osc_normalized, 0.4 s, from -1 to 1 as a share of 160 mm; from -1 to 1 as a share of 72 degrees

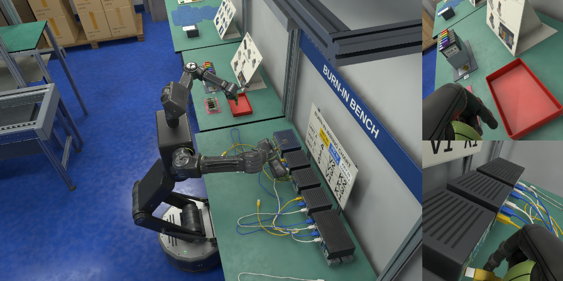R 565 -208 78, 35 -7 -94, 9 -99 10, 1, tips 15 36 124, 19 58 126, 7 45 63, -10 43 56, -22 42 51. L 430 402 171, 17 1 -99, 0 -100 -1, 11, tips 15 -28 125, 15 -66 125, 6 -43 74, -10 -40 66, -21 -39 60. Base. Camera 85 -1245 1498, 7 71 -70, 98 -17 -8

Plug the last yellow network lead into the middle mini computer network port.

[-0.077, -0.001, -0.001, 0.000, 0.000, 0.014, 1.00, -0.001, -0.074, 0.033, -0.014, 0.074, 0.043, 0.000, 0.000, 0.000, 0.000, 0.000, 0.000, 0.000, 0.000, 0.000, 0.000, -0.001, 0.000, 0.000, 0.000, 0.000, 0.77, 0.000, 0.000, 0.000, 0.000, 0.000, 0.000, 0.000, 0.000, 0.000, 0.000, 0.000, 0.000, 0.000, 0.000, 0.000, 0.000, 0.000, 0.000]
